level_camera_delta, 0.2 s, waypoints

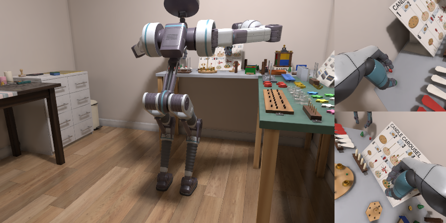R 577 66 2285, 0 100 0, -18 0 98, 25, tips 21 35 153, 34 81 154, 9 81 154. L 157 106 2582, 5 100 1, -80 4 -60, 36, tips 21 -29 154, 33 -86 155, 9 -86 154. Base. Camera 1032, -1 26 97, 100 2 0

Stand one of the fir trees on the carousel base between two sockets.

R500500500500500500501t499499500i500500500m500500500 L489525531502499501500t500500500i500500500m500500500 B500500500
